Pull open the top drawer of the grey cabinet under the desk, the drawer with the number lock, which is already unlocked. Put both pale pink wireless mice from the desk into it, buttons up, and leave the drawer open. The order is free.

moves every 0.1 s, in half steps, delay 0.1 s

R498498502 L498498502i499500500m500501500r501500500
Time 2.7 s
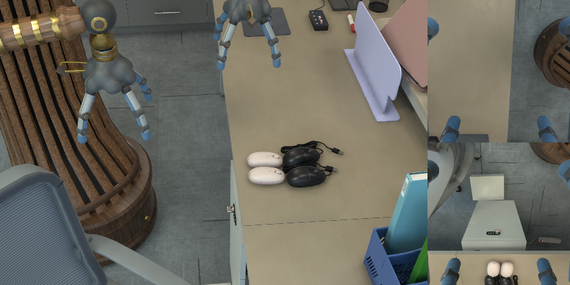C542 R436707507500600500566500575195t500390679i609500679m500609679r391500679e332642494 L521700573500600500434500425195t500610679i610500679m500390679r390500679e441664630

R502498502500500498500t500506500i494500500m500494500r506500500 L500502502500502500500t500494500i494500500m500506500r506500500
R506500502500500494500t500512500i489500500m500489500r511500500 L500506500500506500500t500488500i489500500m500511500r512500500
R512500503501500488500t500511500i489500500m500489500r511500500 L502512496500514500500t500489500i489500500m500511500r512500500
R520500503501500482500t500508500i489500500m500489500r511500500 L503518492500524500500t500492500i489500500m500511500r511500500
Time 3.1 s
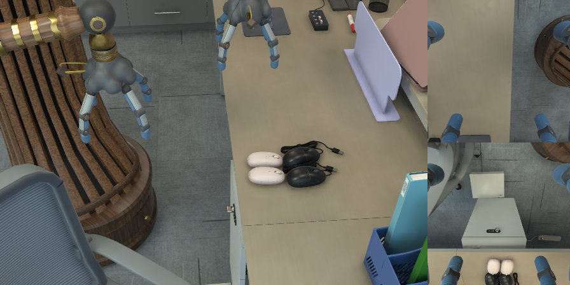C542 R437708507503600500566498575181t500400679i600500679m500600679r400500679e332642494 L521701573500600500431500428181t500600679i601500679m500399679r400500679e441664630

R524502502500500476500t500505500i489500500m500489500r511500500 L505524490500530500500t500494500i489500500m500511500r511500500
R528502504502500472500t500505500i489500500m500489500r511500500 L505528490498534500500t500495500i489500500m500511500r511500500
R530502504502500472500t500506500i489500500m500489500r511500500 L505528488498534500500t500494500i489500500m500511500r511500500
R532502504500500470500t500507500i489500500m500489500r511500500 L505528488500534498500t500493500i489500500m500511500r511500500
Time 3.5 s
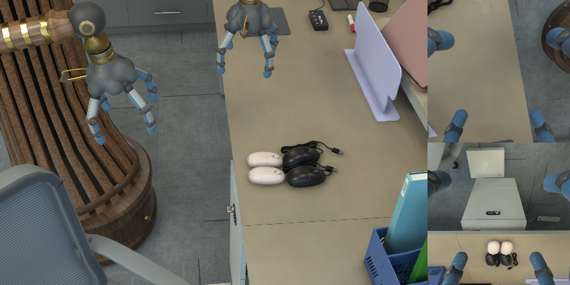C542 R444708508521598502565485575159t500408679i587500679m500587679r413500679e326645498 L523707570499600500416500446159t500592679i587500679m500413679r414500679e442664630

R534504504502500468500t500508500i489500500m500489500r511500500 L505530488500536498500t500492500i489500500m500511500r511500500
R534504504502500468500t500508500i489500500m500489500r511500500 L507530487498536500500t500491500i489500500m500511500r511500500
R532504504502502470500t500509500i489500500m500489500r511500500 L507528487498534500500t500491500i488500500m500512500r512500500
R532504504502502470500t500509500i488500500m500488500r512500500 L505528488498534498500t500491500i488500500m500512500r512500500
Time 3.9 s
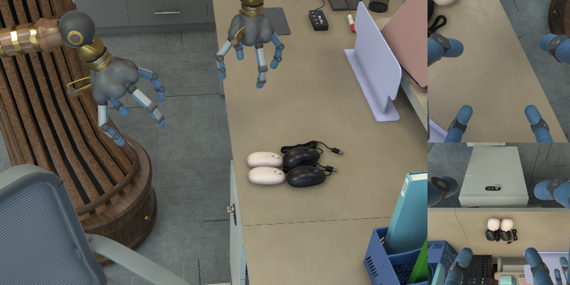C542 R452709508542591503559470575136t500418679i573500679m500573679r427500679e319650504 L524714567499600500404499471135t500581679i573500679m500427679r427500679e443663630

R534504504502500468500t500509500i488500500m500488500r512500500 L505528488498534498500t500491500i488500500m500512500r512500500
R534504504502500468500t500509500i488500500m500488500r512500500 L505528488500534500500t500491500i495500500m500505500r505500500
R534504504502500468500t500511500i488500500m500488500r512500500 L507528487500534500500t500489500i495500500m500505500r505500500
R534504504502500468500t500512500i487500500m500487500r513500500 L505530488498534500500t500488500i496500500m500504500r504500500
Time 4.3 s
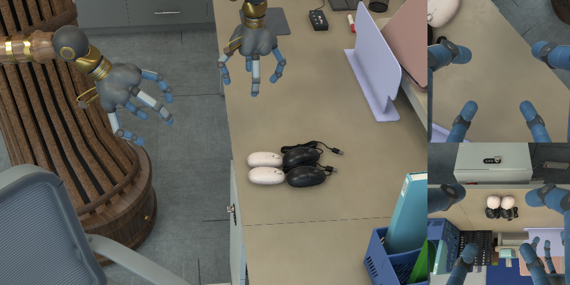C542 R461710508562578504551456574109t500430679i559500679m500559679r441500679e314654511 L526721564499600501400499497112t500570679i562500679m500438679r438500679e445662629

R532504506502500468500t500512500i488500500m500488500r512500500 L505530488498534498500t500499499i497500499
R532506504500502468500t500513500i494500500m500494500r506500500 L507528487500534498500t500492498i484500497m500516497r515500497
R534506504500502470500t500513499i496500499m500496499r504500499 L507528487500534500500t500496500i499500500m500501500r501500500
R534506506502500470500t500504499i493500498m500493498r507500498 L505528488498534500500t500492499i492500498m500508498r508500498
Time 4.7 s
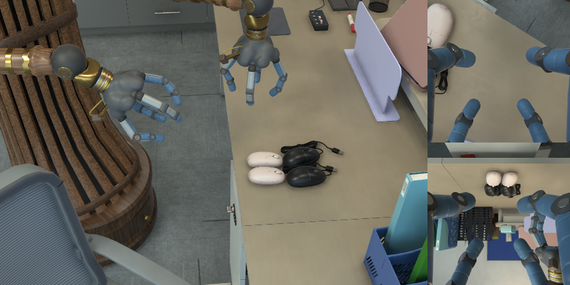C542 R469710509578562505539445573081t500446679i547500679m500547679r453500679e311657517 L528728560500600501403500524092t500560678i552500678m500448678r448500678e448661628

R534506504502500468500t500511496i481500493m500481493r519500493 L505530488498534500500t500499501i506500501m500494501r494500501
R534506504502500468500t500501500i499500500m500499500r501500500 L507528487498536498500r495500501
R534506506502500470500t500508498i493500498m500493498r507500498 L505528488498536498500m500494501
R532506504502500470500t500499502i510500504m500510504r490500504 L505528488500534500500t500501500
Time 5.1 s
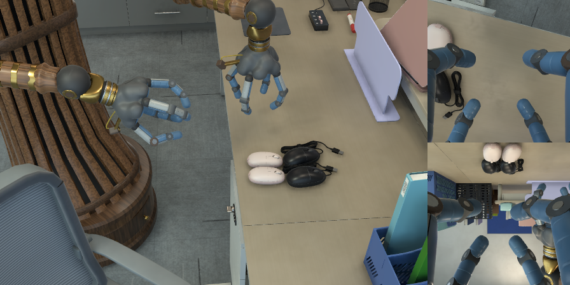C542 R478711509590542506525436572063t500454677i537500676m500538676r463500676e313657516 L529735557500600500413500550094t500557679i556500678m500444679r444500679e450659626

R530506502502500472500i508500502m500508502r492500502 L505526488500532500500
R528504500500502476500 L505524488498530498500
R522502503501502480500 L503520492498524498500
R512500503501500486500 L502512498500516500500
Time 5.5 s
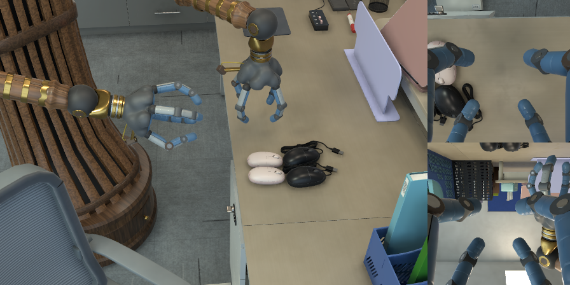C542 R485712509597524506513431572071t500454679i545500679m500545679r455500679e322649503 L530741554500600500428500569096t500558679i557500679m500443679r443500679e454657624

R506500502499500492500 L500504502500508500500
R502500504
R500498504500500500500
R498498502
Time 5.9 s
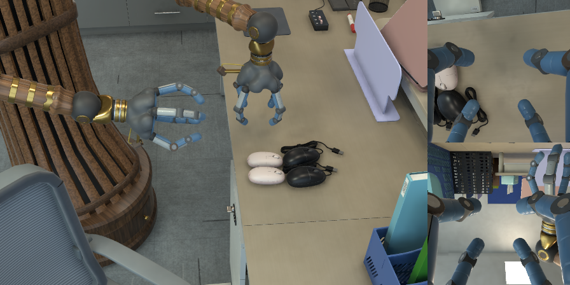C542 R487712509598519506509431572072t500454679i546500679m500546679r454500679e326648501 L531742554500600500432500573096t500558679i557500679m500443679r443500679e454657624

hold
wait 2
R498496504 L498496502
hold
hold
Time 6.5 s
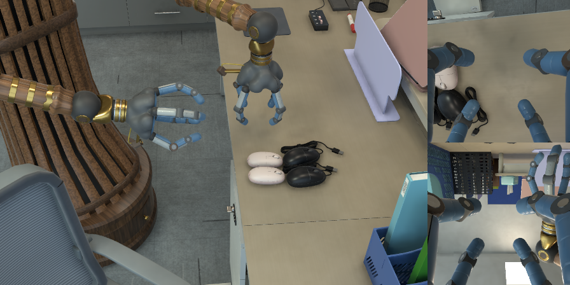C542 R487712509598519506509431571072t500454679i546500679m500546679r454500679e326648501 L531742553500600500432500573096t500558679i557500679m500443679r443500679e454657624

hold
hold
L500498502e514494505
Le523494513
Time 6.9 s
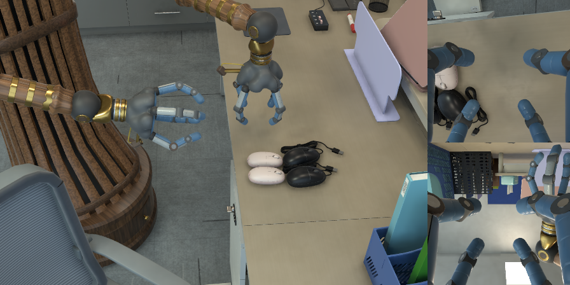C542 R486712510598519506509431571072t500454679i546500679m500546679r454500679e326648501 L530742553500600500432500573096t500558679i557500679m500443679r443500679e454657624

Le525494514
Le525492514
Le525492512
Le525490512
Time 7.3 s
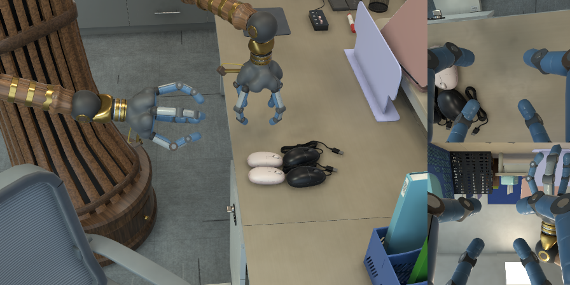C542 R486712510598519506509431571072t500454679i546500679m500546679r454500679e326648501 L531742553500600500431500573096t500558679i557500679m500443679r443500679e458656628

Le527490514
Le527490514
Le527488512
Le529486512
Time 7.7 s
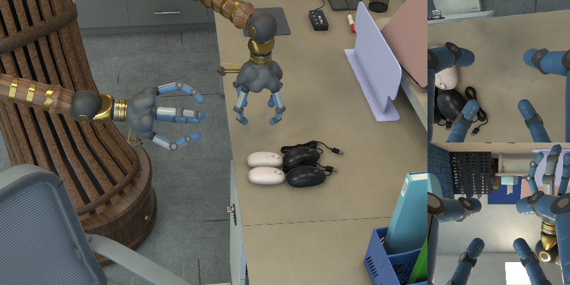C542 R486712510598519506509431571072t500454679i546500679m500546679r454500679e326648501 L531742554500600501431500573096t500558679i557500679m500443679r443500679e463655632

Le529486512
Le529486512
Le531484510
Le531482510
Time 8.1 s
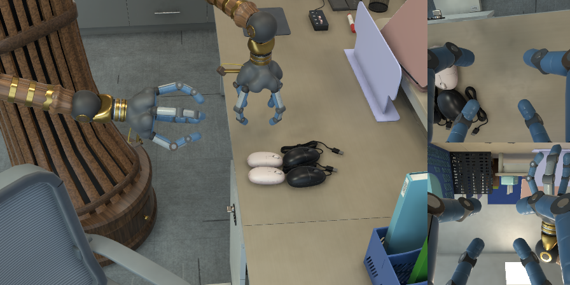C542 R487712510598519506509431571072t500454679i546500679m500546679r454500679e326648501 L531742553500600500431500573096t500558679i557500679m500443679r443500679e468654636

Le531480510
Le533478510
Le533478508
Le533478508
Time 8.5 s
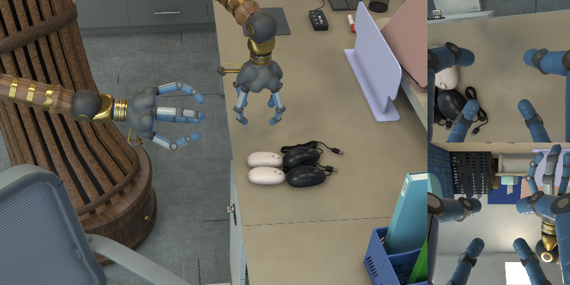C542 R487712510598519506509431571072t500454679i546500679m500546679r454500679e326648501 L531742554500600500431500573096t500558679i557500679m500443679r443500679e474650639

Le532476506
Le534472504
Le528476502
hold
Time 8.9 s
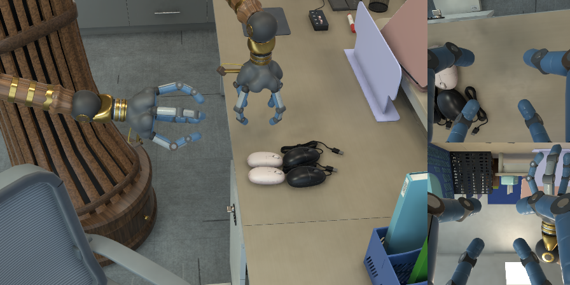C542 R487712510598519506509431571072t500454679i546500679m500546679r454500679e326648501 L531742554500600500431500573096t500558679i557500679m500443679r443500679e480646642

hold
hold
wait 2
R498500502
R498502502
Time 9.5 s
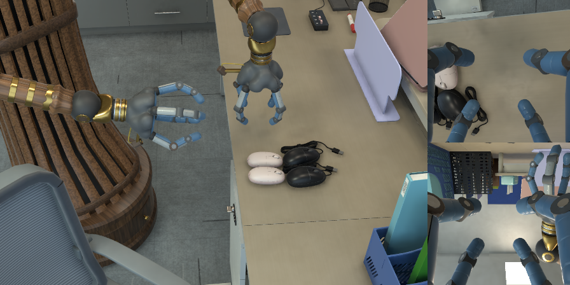C542 R487712510598519506509431571072t500454679i546500679m500546679r454500679e326648501 L531742554500600500431500573096t500558679i557500679m500443679r443500679e482645643

R498506502e511502491 Le504504498
R498510502e509506491
R498512502e508512495 Le506510500
R498512500e508514497 Le506512498
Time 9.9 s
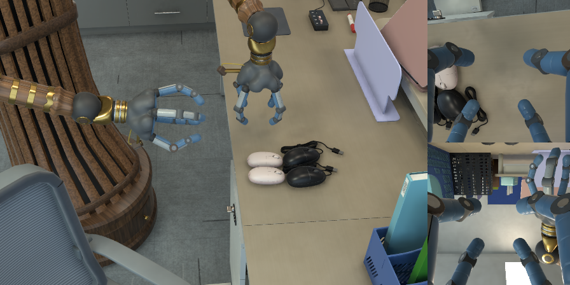C542 R486714510598519506509431571072t500454679i546500679m500546679r454500679e326649500 L531742554500600500431500573096t500558679i557500679m500443679r443500679e482646643

R498516500e508516497 Le504514498
R498518500e508518497 L498496502e506516500
R498522502e508522495 Le508518499
R498524502e508524497 Le508520499
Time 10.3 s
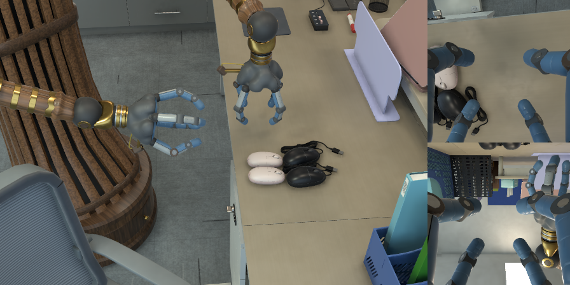C542 R486718510598519506509431571072t500454679i546500679m500546679r454500679e326653500 L531742554500600500432500573096t500558679i557500679m500443679r443500679e483650645

R498526502e508526497 Le508522499
R498528502e508530497 Le508524499
R498530502e508532497 Le508526499
R498532500e508534497 Le510526499
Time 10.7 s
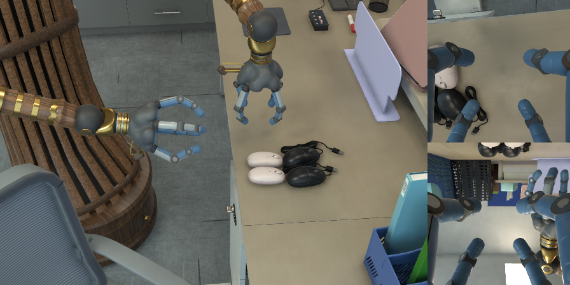C542 R486724510598519506509431571072t500454679i546500679m500546679r454500679e326659500 L531742554500600500431500573096t500558679i557500679m500443679r443500679e484656646

R498536500e508536497 Le510528501
R498536502e508538497 Le510530499
R500538502e508538497 Le512530499
R498540502e508540497 Le512530499
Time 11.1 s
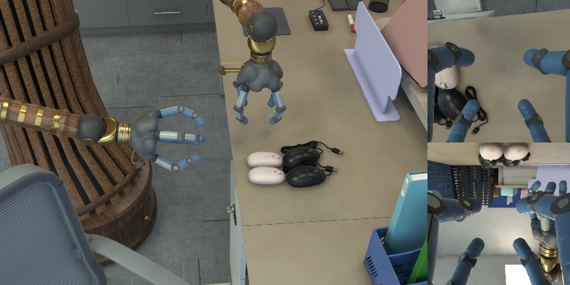C542 R486732510598519506509431571072t500454679i546500679m500546679r454500679e326667500 L531742554500600500432500573096t500558679i557500679m500443679r443500679e485663648

R498540502e508540497 Le512530499
R498540500e508540497 Le512530497
R498542500e510540497 Le512530497
R498544502e510540497 Le512530497
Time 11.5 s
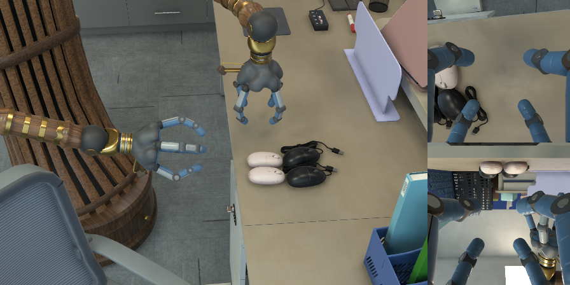C542 R486742510598519506509431571072t500454679i546500679m500546679r454500679e327677500 L531742554500600500432500573096t500558679i557500679m500443679r443500679e487671649

R498544502e510540497 Le512528497
R498544502e510540497 Le512528495
R498544502e510540497 Le512528495
R498542500e508540497 Le512528495
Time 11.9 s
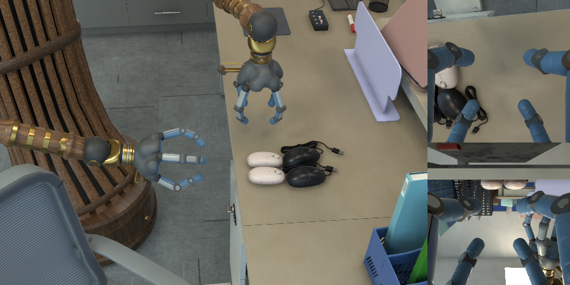C542 R486752510598519506509431571072t500454679i546500679m500546679r454500679e327686500 L531741554500600500431500573096t500558679i557500679m500443679r443500679e489678650

R500540500e508540497 Le512528495
R500538502e506540498 Le514526495
R498540502e506540498 Le514526495
R498540500e506540498 Le512526493
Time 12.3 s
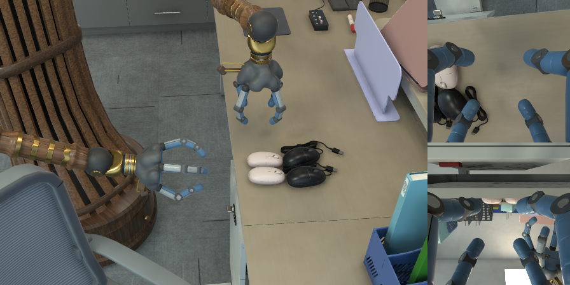C542 R487761510598519506509431571072t500454679i546500679m500546679r454500679e327695500 L531742554500600500431500573096t500558679i557500679m500443679r443500679e492685650

R498540500e508540497 Le512526493
R498540502e508540497 Le512526493
R498540502e506540498 Le514526493
R498538502e504542498 Le514526493
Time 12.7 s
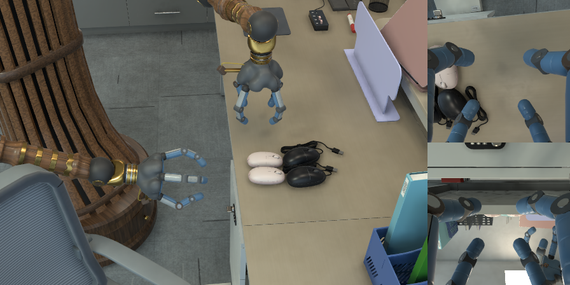C542 R486771510598519506509431571072t500454679i546500679m500546679r454500679e327704500 L531741554500600500432500573096t500558679i557500679m500443679r443500679e494692649

R498536502e504542500 Le514526493
R500534500e504540500 Le512524493
R500532500e504538498 Le511522491
R498530502e502538498 L498500502e511524491
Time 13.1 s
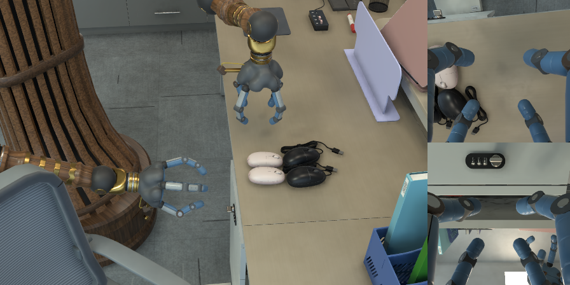C542 R487779510598519506509431571072t500454679i546500679m500546679r454500679e327714500 L531741554500600500431500573096t500558679i557500679m500443679r443500679e497698649

R498528502e502534498 Le512520493
R498526500e506528498 Le510516493
R498524500e508522497 Le507512491
R498522500e508520497 Le505512492
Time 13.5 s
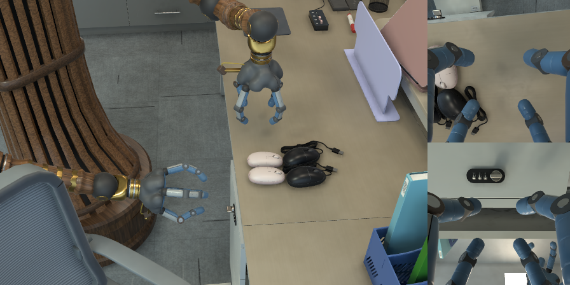C542 R487786510598519506509431571072t500454679i546500679m500546679r454500679e326722500 L531742554500600500431500573096t500558679i557500679m500443679r443500679e499703648

R498518502e508518497 L498500500e506510494
R498516502e506516498 Le506510494
R498514502e506514498 Le506508494
R500512500e508512497
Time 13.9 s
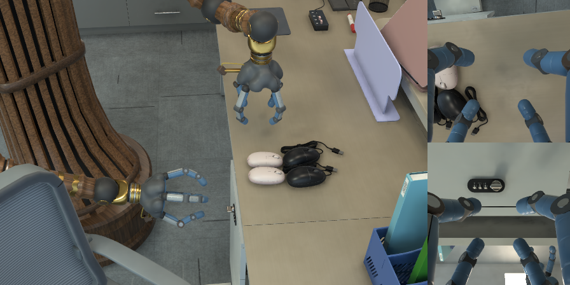C542 R486791510598519506509431571072t500454679i546500679m500546679r454500679e326726500 L531742554500600500431500573096t500558679i557500679m500443679r443500679e500705647

R500508500e508508497
R498506502e506504498 L498500502
Re506502498
hold
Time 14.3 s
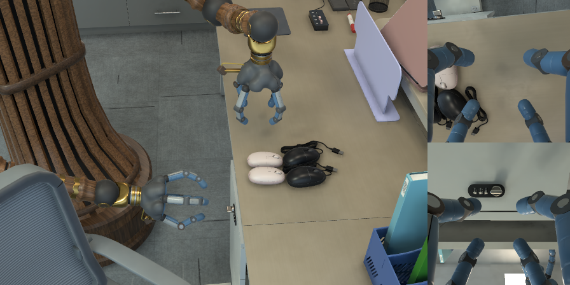C542 R486793510598519506509431571072t500454679i546500679m500546679r454500679e326728500 L531742554500600500432500573096t500558679i557500679m500443679r443500679e501707647

hold
R508504499t500502500i498500500m500498500r502500500
R518512499t500508500i493500500m500493500r507500500
R536526500t500512500i489500500m500489500r511500500
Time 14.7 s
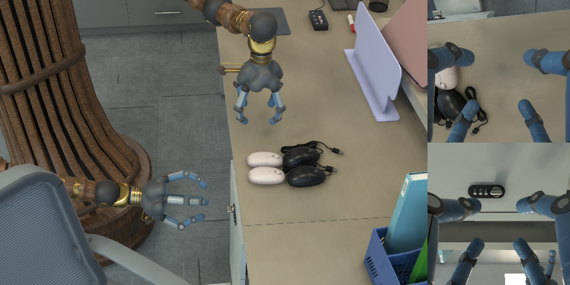C542 R487793510598519506509431571071t500455679i545500679m500545679r455500679e327728500 L531742554500600500432500573096t500558679i557500679m500443679r443500679e501707647

R550536499t500512500i489500500m500488500r512500500
R554536500t500501500i499500500m500499500r501500500
R552530501t500508497i488500496m500488496r511500496
R542518501t500503500i498500500m500498500r502500500
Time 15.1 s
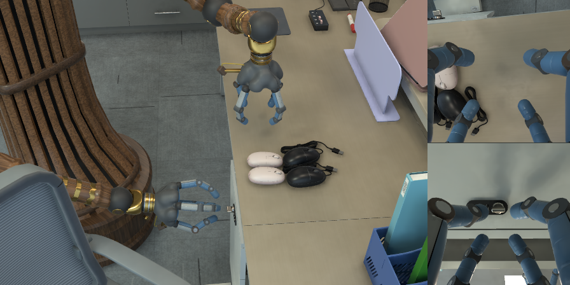C542 R497800509598519506509430571048t500467679i535500679m500535679r465500679e342728500 L531742554500600500431500573096t500558679i557500679m500443679r443500679e501707647

R532506502t500503501i497500501m500497501r503500501
R520500501t500499501i501500501m500501501r499500501
R510498501t500511495i483500493m500483493r516500493
Rt500501500i498500500m500498500r502500500
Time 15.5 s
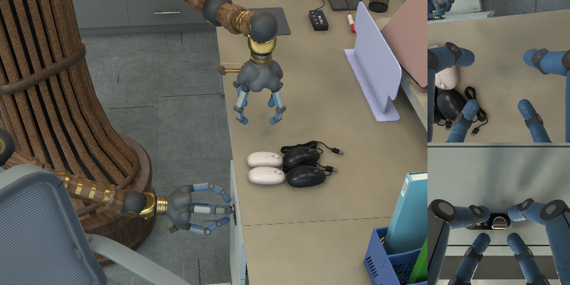C542 R505803509598519506509431571042t500470679i531500679m500531679r468500679e352727502 L531742554500600500432500573096t500558679i557500679m500443679r443500679e501707647

R500498500t500504499i495500498m500495498r505500498
Rt500494503i507500504m500507504r493500504
hold
R498498502m500505502
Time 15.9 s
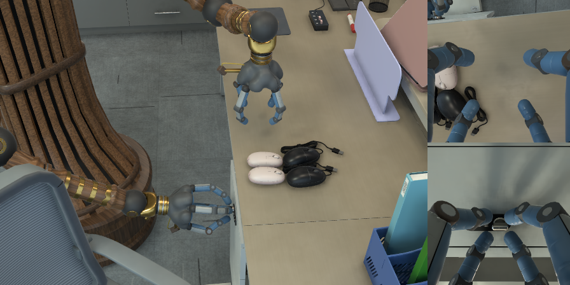C542 R506803509598519506509431571031t500474678i525500677m500525677r475500677e352728502 L531742554500600500431500573096t500558679i557500679m500443679r443500679e501707647

Rt500499500
Rt500506500i495500500m500495500r505500500
Rt500506500m500495500
Rt500505500i494500500m500495500r506500500
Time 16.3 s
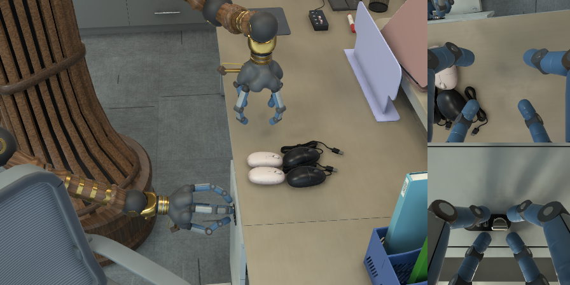C542 R506803509598519506509431571037t500472679i528500679m500529679r471500679e352728503 L531742554500600500431500573096t500558679i557500679m500443679r443500679e501707647

Rt500506500i494500500m500495500r506500500
Rt500505500i494500500m500495500r506500500
Rt500506500i494500500m500495500r506500500
Rt500506500i494500500m500494500r506500500
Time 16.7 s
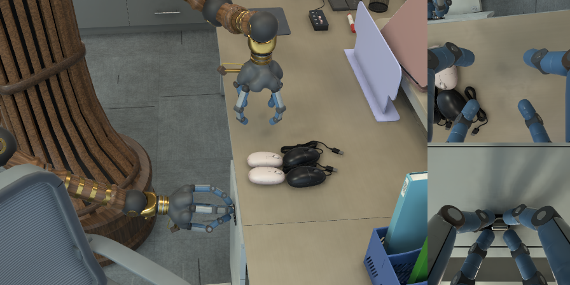C542 R506803509598519506509431571023t500480679i521500679m500522679r479500679e352728503 L531742554500600500431500573096t500558679i557500679m500443679r443500679e501707647

Rt500506500i494500500m500495500r506500500
Rt500501499i493500499m500494499r506500499
Rt500506497i492500496m500492496r508500496
Rt500515491i479501486m500480487r521499486
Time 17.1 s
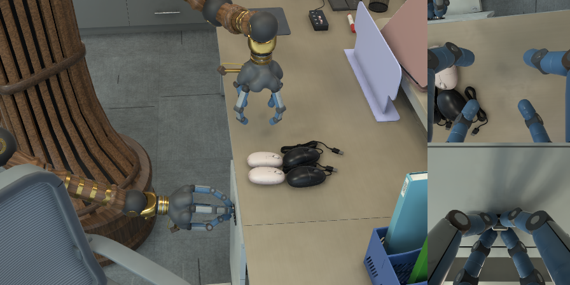C542 R506803509598519506509431571014t500484680i516500681m500517680r483500680e352728503 L531742554500600500432500573096t500558679i557500679m500443679r443500679e501707647

Rt500524484i468501476m501470478r532499476
R492498501t500525483i467503475m502468477r532497476 L498498498
R484498499t500523485i472505479m502472480r528496480 L496500494e508488497
R466498498t500523485i471505479m502471479r529496479 L493500490e512482497
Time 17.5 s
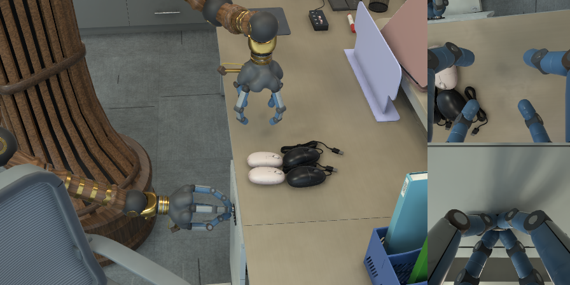C542 R506803509598519506509431571008t500486678i512497678m499514677r487502678e352728503 L531742554500600500431500573096t500558679i557500679m500443679r443500679e501707647

R446498496t500524484i470506478m503470478r531496478 L495500490e512482495
R431498495t500522485i473506480m503473481r528495480 L493500484e514478493
R425498495t500520487i476507483m503476483r525494483 L490502475e515472489
R424498495t500521487i474507482m503474483r526494482 L490504469e517466483
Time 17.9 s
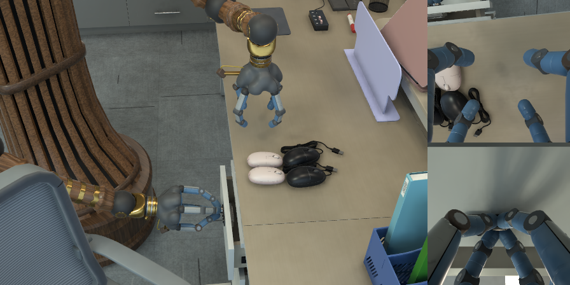C542 R495803509598518506509430571008t500486678i512497678m499514677r487502678e342728501 L530743551500600500431500573096t500558679i557500679m500443679r443500679e503703647

R422498495t500523485i471507479m503471480r529494479 L490506469e519464483
R421498493t500525483i470508477m503470478r531493477e441484480 L490506469e517464481
R421498493e443480480 L488506465e515464477
R423498493e443482486 L487506463e510470471
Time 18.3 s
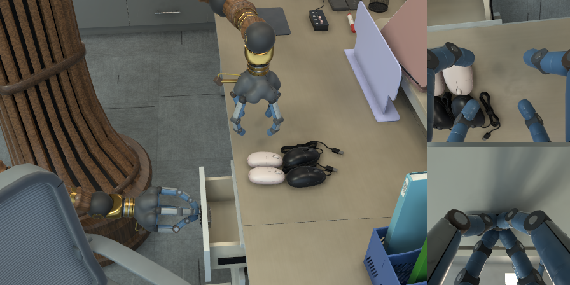C542 R478803508598518506509430571008t500486678i512497678m499514677r487502678e326727498 L528744544500600501431499573096t500558679i557500679m500443679r443500679e507696643

R424498495 L489506463e500484466
R421498493i470509477r531492477 L490506465e494494464
R421498493 L490506467e494494466
R423498493i470510477m504470478r530491477 L490506469
